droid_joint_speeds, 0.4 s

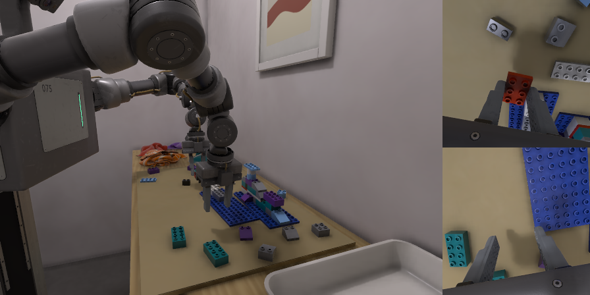R joints 108 8 -121 95 -52 19 -113, 519 -50 80, -5 13 -99, 93 38 0, 50. L joints 105 43 -114 120 -61 4 87, 462 235 81, 3 -20 -98, 98 19 -1, 31. Torso joints 657. Base. Camera 486 -653 361, 7 98 -20, 100 -8 -1

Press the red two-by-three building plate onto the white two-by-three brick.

[0.12, 0.32, -0.19, 0.39, -0.11, -0.23, -0.12, 0.55, -0.11, -0.39, 0.02, -0.45, 0.09, 0.01, 0.28, 1.00, -0.001, 0.000, 0.000, 0.000]
